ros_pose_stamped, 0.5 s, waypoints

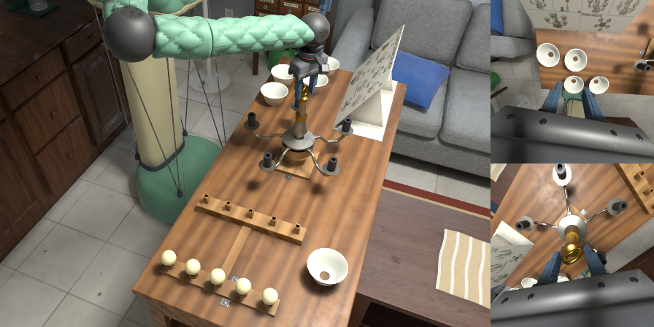R 729 -206 308, 0 0 -100, -40 -91 0, 44. L 592 236 352, 0 0 -100, 0 -100 0, 38. Camera 1131 -1228 1101, -36 60 -72, 85 52 1
right_pose: {position: {x: 0.7293, y: -0.2057, z: 0.3083}, orientation: {x: 0.978, y: -0.207, z: -0.001, w: 0.001}}
right_gripper: {position: 0.0444}
left_pose: {position: {x: 0.5915, y: 0.2356, z: 0.3520}, orientation: {x: 1.000, y: 0.000, z: -0.001, w: 0.001}}
left_gripper: {position: 0.0382}

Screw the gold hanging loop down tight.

right_pose: {position: {x: 0.7290, y: -0.2051, z: 0.3087}, orientation: {x: 0.953, y: 0.304, z: -0.001, w: 0.002}}
left_pose: {position: {x: 0.5914, y: 0.2359, z: 0.3522}, orientation: {x: 1.000, y: 0.000, z: -0.001, w: 0.001}}
